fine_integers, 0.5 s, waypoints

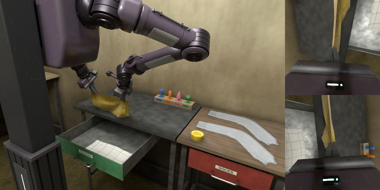R 381 -31 925, 43 37 -82, 88 0 47, 2. L 384 169 923, 46 -11 -88, -89 1 -46, 2. Base. Camera -430 -634 1327, 80 48 -36, 51 -86 1
38115,-3063,92516,19730,21651,9127,219,38375,16898,92267,-19523,20271,-5972,218,0,0,0

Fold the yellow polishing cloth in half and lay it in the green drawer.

32116,-5770,84624,19719,21645,9137,400,32416,14333,84437,-19509,20261,-6009,396,73,-45,0
